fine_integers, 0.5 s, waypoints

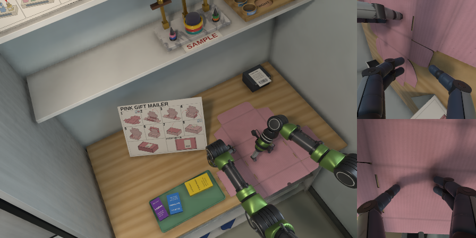R 696 25 19, 0 0 -100, 18 -98 0, 68, tips 0 -43 145, 12 42 146, -12 42 146. L 759 183 55, 25 -59 -76, -10 77 -63, 50, tips 0 34 145, 12 -33 147, -12 -33 147. Base. Camera 181 512 1411, 55 -13 -83, -42 -90 -14
69566,2455,1898,31276,2766,74,6791,0,-4283,14525,1152,4214,14613,-1151,4224,14603,75945,18308,5454,-2647,27579,-9664,4953,0,3400,14516,1152,-3264,14679,-1151,-3263,14679,0,0,0

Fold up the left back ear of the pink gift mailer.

69519,2354,928,31337,2843,47,6851,0,-4309,14547,1152,4229,14670,-1151,4111,14810,76238,18214,5344,-2657,27595,-9665,4977,0,3351,14487,1152,-3285,14685,-1152,-3284,14685,7,3,1
